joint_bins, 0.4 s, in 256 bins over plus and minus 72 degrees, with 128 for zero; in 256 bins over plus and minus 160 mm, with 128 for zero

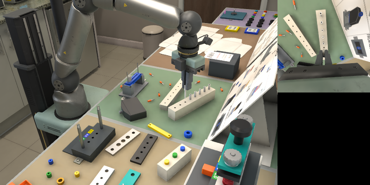R joints -8 20 -3 86 1 74 120, 560 55 111, 0 0 -100, 91 -41 0, 7. Torso joints 352. Camera 824 -751 623, -42 73 -54, 88 46 -6

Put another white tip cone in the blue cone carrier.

125 109 131 147 126 129 122 9 128
